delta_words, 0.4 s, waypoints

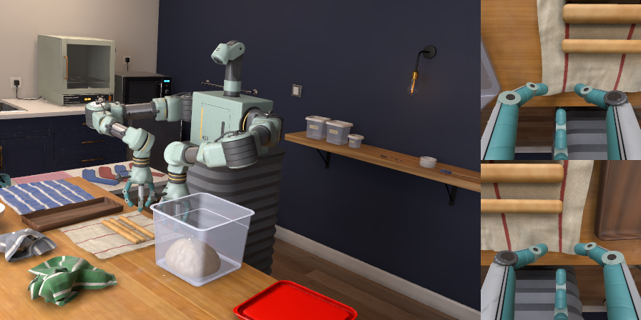R -312 637 1670, 0 100 0, -26 0 96, 49, tips 0 -32 146, 28 17 147, -28 16 147. L -166 638 1524, 0 100 0, -97 0 25, 49, tips 0 33 147, 28 -16 147, -28 -16 147. Base. Camera 1579, 2 25 97, 100 -9 0

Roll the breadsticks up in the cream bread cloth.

R left 1 down 27 tipaway 0 close 1t500500500i500500500m500500500 L left 1 down 27 close 1t500500500i500500500m500500500 B500500500
